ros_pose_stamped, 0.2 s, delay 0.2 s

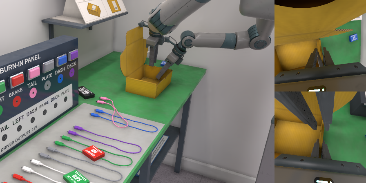R 585 -248 27, 49 9 -87, 19 -98 0, 9. L 623 -230 102, 14 -23 -96, 19 -95 26, 26. Base. Camera -193 1144 629, 50 -77 -40, -82 -57 7
right_pose: {position: {x: 0.5853, y: -0.2475, z: 0.0270}, orientation: {x: -0.962, y: -0.095, z: -0.256, w: 0.024}}
right_gripper: {position: 0.0090}
left_pose: {position: {x: 0.6229, y: -0.2302, z: 0.1018}, orientation: {x: 0.985, y: 0.105, z: 0.058, w: 0.124}}
left_gripper: {position: 0.0261}
base: {forward: 0.0000, left: 0.0000, turn_left: 0.000}

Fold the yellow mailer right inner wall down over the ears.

right_pose: {position: {x: 0.5853, y: -0.2479, z: 0.0273}, orientation: {x: -0.962, y: -0.094, z: -0.257, w: 0.025}}
right_gripper: {position: 0.0079}
left_pose: {position: {x: 0.6221, y: -0.2303, z: 0.0871}, orientation: {x: 0.985, y: 0.105, z: 0.057, w: 0.123}}
left_gripper: {position: 0.0001}
